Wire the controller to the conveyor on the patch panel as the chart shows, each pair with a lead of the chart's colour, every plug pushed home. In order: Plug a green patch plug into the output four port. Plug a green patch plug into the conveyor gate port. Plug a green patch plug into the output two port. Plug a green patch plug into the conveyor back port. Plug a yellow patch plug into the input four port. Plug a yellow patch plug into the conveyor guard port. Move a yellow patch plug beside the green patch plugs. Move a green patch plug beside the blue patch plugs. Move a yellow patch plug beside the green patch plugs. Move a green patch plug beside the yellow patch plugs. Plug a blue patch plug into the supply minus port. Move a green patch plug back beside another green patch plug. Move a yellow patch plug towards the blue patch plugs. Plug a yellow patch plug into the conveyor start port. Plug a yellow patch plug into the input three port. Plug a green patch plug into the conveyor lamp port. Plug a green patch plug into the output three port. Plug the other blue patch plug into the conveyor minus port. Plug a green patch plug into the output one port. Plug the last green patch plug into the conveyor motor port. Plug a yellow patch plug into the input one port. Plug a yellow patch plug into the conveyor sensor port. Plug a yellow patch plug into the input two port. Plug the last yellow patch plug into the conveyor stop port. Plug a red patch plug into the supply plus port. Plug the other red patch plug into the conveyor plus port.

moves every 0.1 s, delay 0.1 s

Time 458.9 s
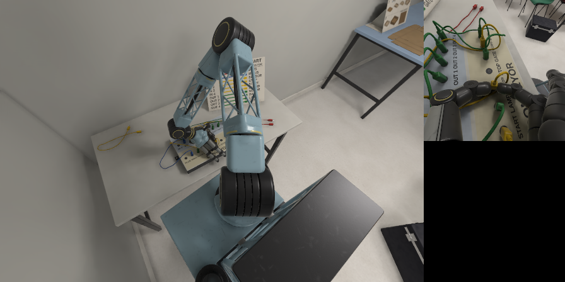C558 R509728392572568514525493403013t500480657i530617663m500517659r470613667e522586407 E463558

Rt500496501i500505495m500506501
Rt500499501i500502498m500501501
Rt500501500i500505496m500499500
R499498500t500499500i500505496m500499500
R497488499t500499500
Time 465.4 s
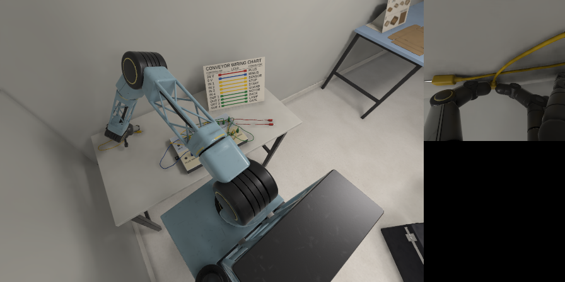C558 R364741427477573564403489478007t500482657i530623658m500512658r470613666e447596381 E463558

R500489500r500492505
R500473500r500492505
R501452500i500492506r500492505e509461493
R504440498t500512494i500492505m500483491e516451493
R511436497498501499500t500511494i500492505m500484491r500497502e521446491
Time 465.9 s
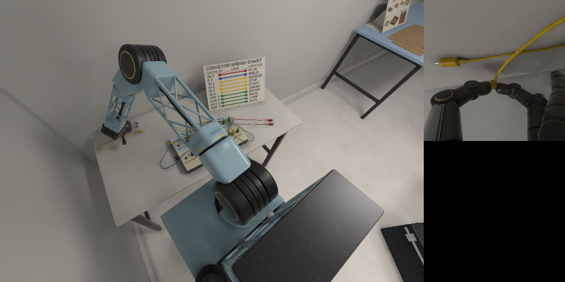C558 R365727427478573565403490477007t500482657i530614665m500512659r470601674e451582378 E463558

R519439495495503498500t500512493i500492505m500481490r500499500e526445490
R529445493491506497500t500513492i500492505m500480488r500500499e532447492
R538453491487509496500i500492505e538452495
R546466490483511496500i500492504r500498501e543462502
R550479488479513496500i500493504r500495502e546473509
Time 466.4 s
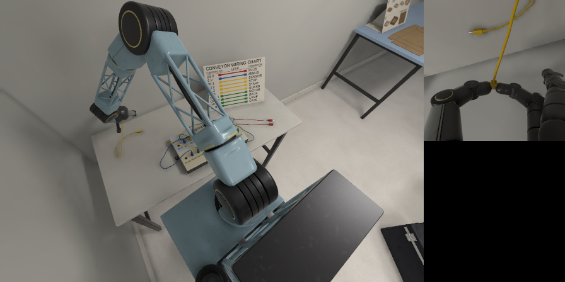C558 R378699423486582556401492487007t500482657i530602673m500512659r470599674e469556375 E463558

R552489488477514497500e549484516
R551495488476514499500i500496502r500497501e551493520
R550499488476514500500e554500524
R549499489477514501500e554503522
R550499489477514502500e550498514
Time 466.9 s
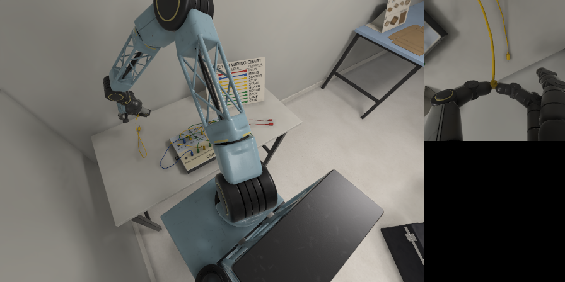C558 R405695416497597523401494514007t500482657i530595677m500512659r470594676e494551384 E463558

R550499488476515503500e545493507
R549498488476515505500e543492504
R550499488477515506500e545495504
R550499489478515508500e548498504
R550499489478515509500e549500504
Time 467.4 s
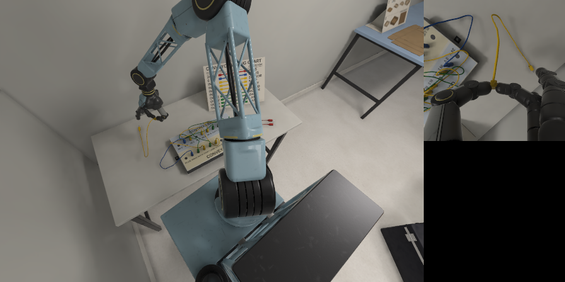C558 R430694409491599486408497540007t500482657i530594677m500512659r470594676e517546385 E463558

R549499489478515510500e549503504
R548500490479514510500e549505503
R548501489481514511500e549507502
R548503489482514512500e548509502
R549505489482514513500e546511502
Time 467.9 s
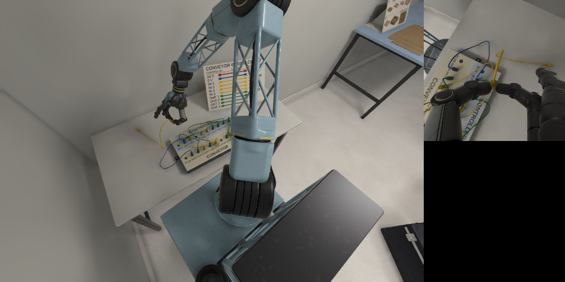C558 R455694403467585460422499563007t500482657i530594677m500512659r470594676e541547386 E463558

R547509490484513513500e541515503
R536515492489510509500e533519506
R522518495494505505500m500481489e524520508
R509512498498502502500e512513506
R503505499t500510494i500499500m500486493r500499501e503505502
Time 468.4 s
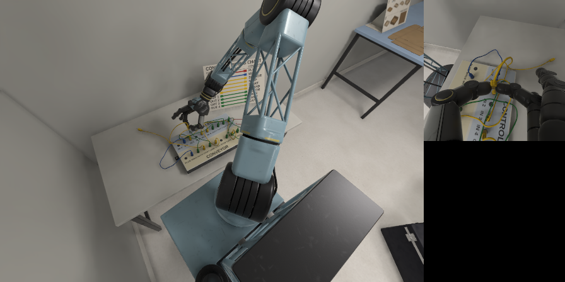C558 R472700399447570452433501574007t500482657i530594677m500512659r470594676e555555388 E463558

R501500500500500500500t500508495i500498500m500489495r500498501e499500500
Rt500506496m500493497
Ri500501500r500499500
Rm500492497r500501499
hold
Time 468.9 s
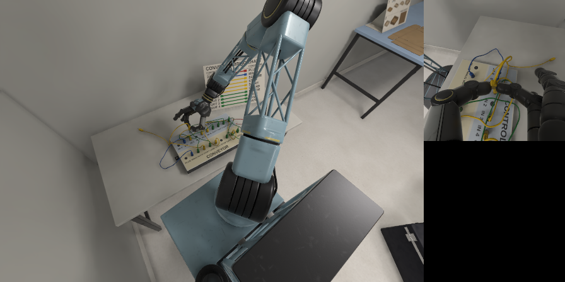C558 R473700399447570452433501575008t500482657i530594677m500513660r470592677e555555388 E463558

R502500501
R513502506
R523509510500500501500
R523528511499500502500
R517545507499500502500
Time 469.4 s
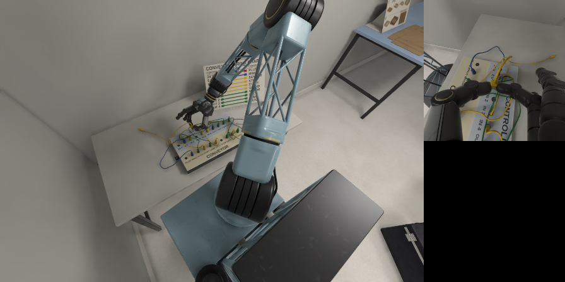C558 R479703402446569452433500575008t500482657i530594677m500513660r470594676e560560390 E463558

R508546504t500507496m500490495r500501500
R503535501500500501500
R500518499t500508495m500488493
Rt500507497m500487493r500499501
hold
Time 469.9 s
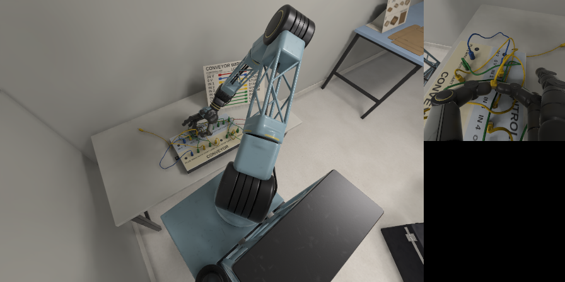C558 R482720403445567451433500575007t500482657i530594677m500513660r470595676e562574396 E463558

Rt500506498m500489495r500499500
hold
hold
R499500500t500507497
R499503500
R500505500
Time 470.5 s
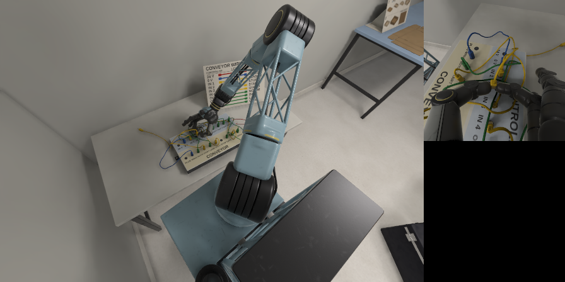C558 R482720403445568451433500575007t500482658i530594677m500513660r470594676e562574397 E463558

R500506500
R498504501
R496503502
R496502503
R496502503
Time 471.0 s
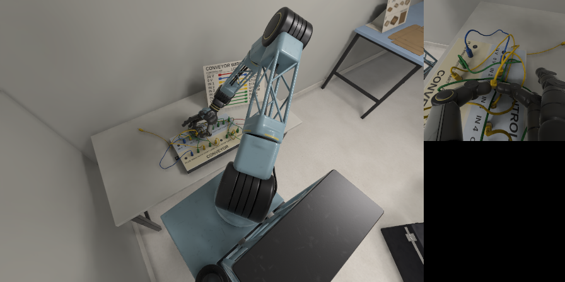C558 R481723404445568451433500575007t500482658i530594677m500513660r470594676e561576398 E463558

R495501503
R495501503
R497502502
R499503501
R500503500
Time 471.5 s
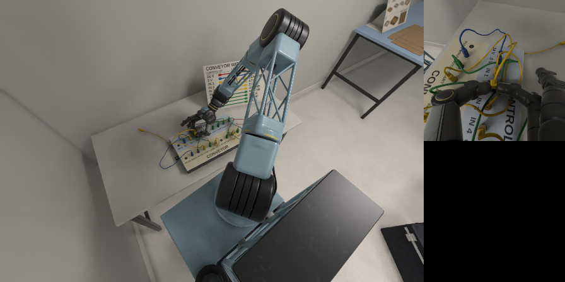C558 R479724405445568451433500575007t500482658i530594677m500513660r470594676e560577399 E463558

R500503500
R500503500
R500503500
R500503500
R500503500
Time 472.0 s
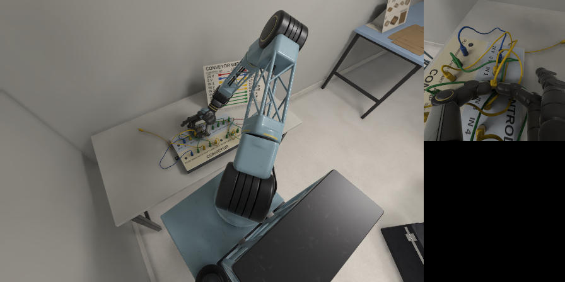C558 R479725405445568451433500575007t500482658i530594677m500513660r470594676e560578399 E463558

R500503499t500508496m500486493r500501500
R500503499t500510495m500484491
R500504499t500511494m500482489
R499505499t500513493m500480488
R499505499t500514492m500478486
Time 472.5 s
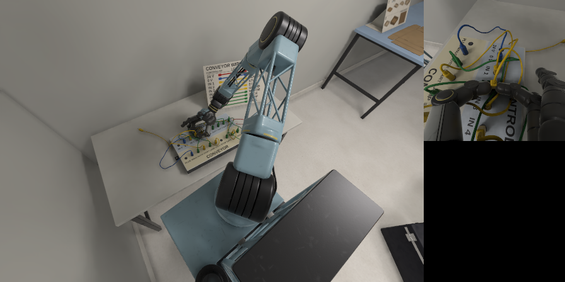C558 R479726405445568451433500575007t500482657i530594677m500512659r470595676e560579400 E463558

R500500500
hold
Rt500515492m500478486
hold
hold
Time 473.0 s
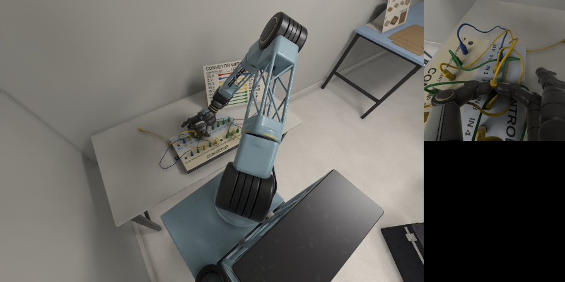C558 R479726405445568451433500575006t500483658i530594677m500512659r470595676e560579400 E463558

hold
R498502499t500513492m500479487r500499500
R498505499t500510495i500498501m500484492r500497501
R498508499t500508496m500488494
R498511499t500509496i500499500m500485493r500499501
R498512499t500511495i500501499m500483491
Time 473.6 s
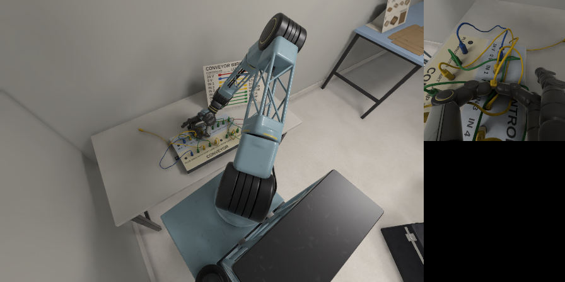C558 R479728405445568451433500575007t500482657i530593677m500512659r470593677e560581400 E463558

R498511498t500512494m500481490r500501500
Rt500514493m500479488
Rt500515492m500477487
R498508499
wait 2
R498504499t500513493i500504499m500480488r500503498
R497500498t500506497i500514493m500491495r500515492
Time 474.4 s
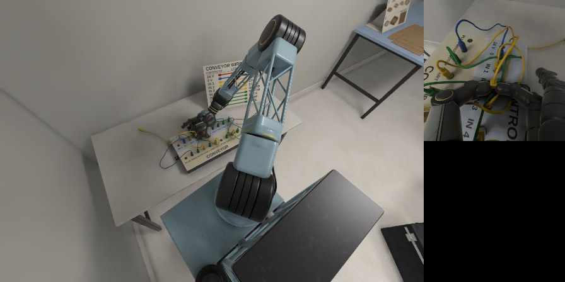C558 R479729405445568451433499575006t500482657i530595676m500512659r470595676e560581401 E463558

R497499498t500498500i500523486m500504500r500524486
Rt500495500i500522486m500509501r500521486
Rt500495501i500516489m500510502r500515489
Rt500496501i500510492m500510503r500506495
Rt500497501m500508503
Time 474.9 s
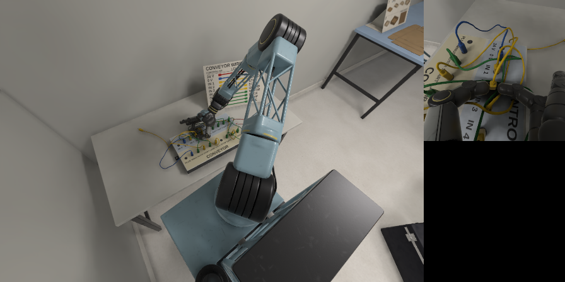C558 R479728404445568451433500575017t500478658i530622659m500518658r470620662e560581400 E463558

Rt500499500m500508503r500505496
Ri500503497
R500499500t500499500m500508503r500503497
R503489503m500508503
R506476507i500504496r500503497
R507459512500499499500m500503501
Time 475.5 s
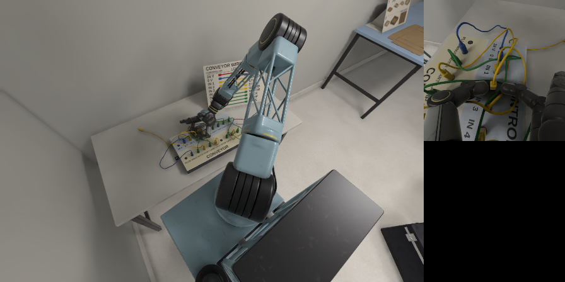C558 R480725405445568451433500575027t500476658i530622660m500526661r470622659e561577398 E463558

R504448515501497498500m500496499
R490449515504491496500
R475458512506485495500m500495499
R463471508508480494500
R460482505510478493500
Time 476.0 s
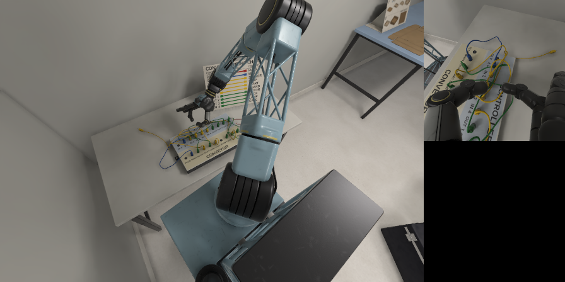C558 R475702412456574449423499564025t500475658i530622659m500523661r470622659e546558392 E463558

R460490503512478493500
R461495502513477494500
R461498502514477496500
R461500501514477497500
R461500502514477498500
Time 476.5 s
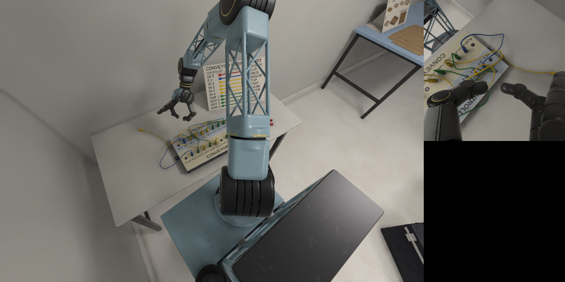C558 R455699414484588455404497528024t500475658i530622659m500522661r470622659e519551389 E463558

R462500502515477498500
R462500502515477500500
R462500502515477501500
R462500502515477503500
R462500503515477504500
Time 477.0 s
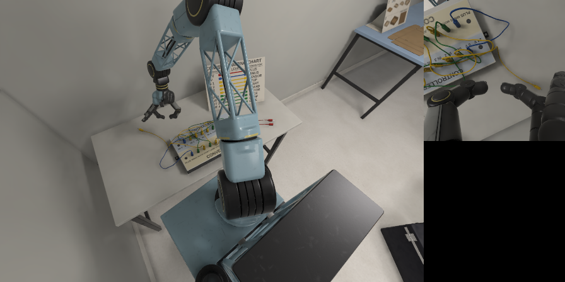C558 R436699415499597476401496485024t500475658i530622659m500522661r470622659e499548384 E463558

R462499503514477506500
R463500503514477507500
R464501503513477508500
R464501504513477509500
R464502505512477510500
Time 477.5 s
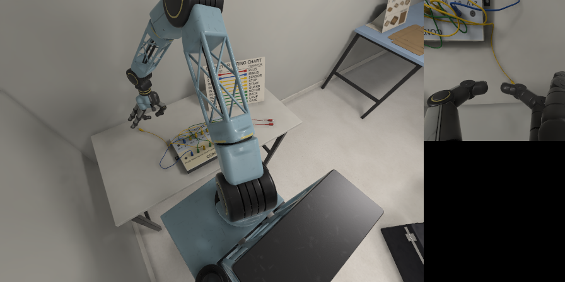C558 R416699418494600498417494445024t500475658i530622659m500522661r470622659e490547380 E463558

R464505505511477511500
R464510505509477512500
R464517505508477513500
R465529507507479513500
R468540506505481513500
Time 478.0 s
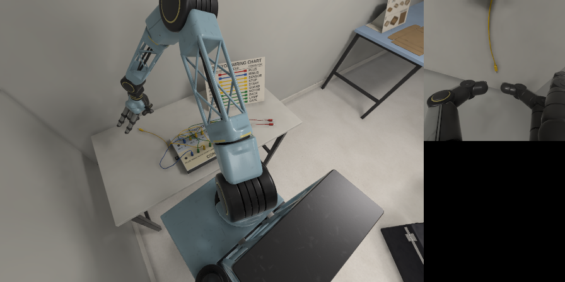C558 R396704420473596508448492415024t500475658i530622659m500522661r470622659e488556386 E463558

R476552505503487509500
R485557504502493506500
R493551501
R499538500
R502520500
